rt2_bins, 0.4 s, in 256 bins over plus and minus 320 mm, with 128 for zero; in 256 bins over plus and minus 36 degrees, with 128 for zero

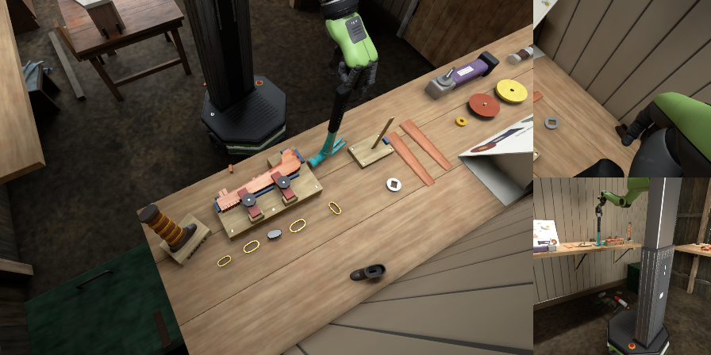R 721 -229 1158, -1 -6 -100, 100 -9 0, 45, tips 15 5 125, 16 87 125, 6 43 74, -10 40 66. Base. Camera 943 -649 1623, -33 28 -90, 66 75 -1

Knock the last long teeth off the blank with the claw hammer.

0 128 129 118 128 128 128 163 128 130 128 128 127 128 128 128 128 128 128 128 128 128 128
